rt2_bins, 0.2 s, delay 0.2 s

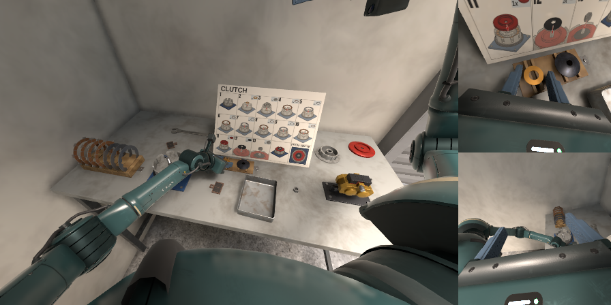R 357 -231 539, 35 91 -21, 92 -37 -9, 110. L 563 -170 21, 39 -66 -64, -86 -50 0, 45. Base. Head -19 44. Camera 107 -27 534, 68 -24 -69, -33 -94 0

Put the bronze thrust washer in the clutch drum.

0 128 128 128 128 128 128 0 128 128 128 128 128 128 255 128 128 128 128 128
